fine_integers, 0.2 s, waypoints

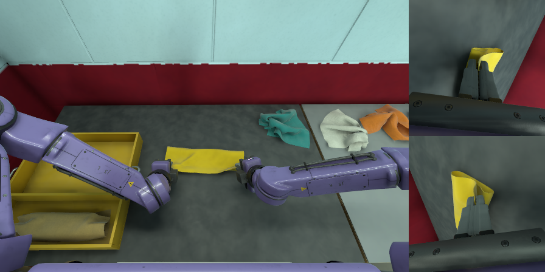R 421 -126 34, 61 20 -76, -72 -24 -65, 2. L 425 128 31, 70 0 -71, 71 0 70, 6. Base. Head 0 54. Camera 123 0 637, 58 0 -81, 0 -100 0
42103,-12573,3358,-20404,14765,-5414,201,42483,12789,3054,17581,17654,7254,611,0,0,0,-3,9507

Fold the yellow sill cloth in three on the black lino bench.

42561,-12581,3374,-20390,14766,-5416,273,42685,12805,3029,17491,17560,7353,183,-4,0,2,-31,9489
